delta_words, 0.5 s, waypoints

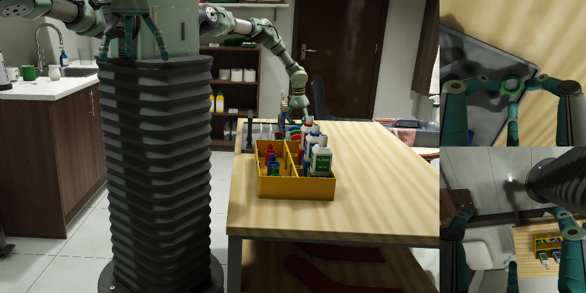R -210 87 965, 0 100 0, 66 0 75, 142, tips 0 -82 147, 71 41 147, -71 41 147. L 406 496 1875, 12 99 3, 64 -10 76, 43, tips 0 29 133, 25 -15 133, -26 -15 133. Base. Camera 525, 0 31 95, 100 -1 0

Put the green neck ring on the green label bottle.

L down 16 away 1 tipaway 0 close 23t500498500i495502500m505502500 B500500500
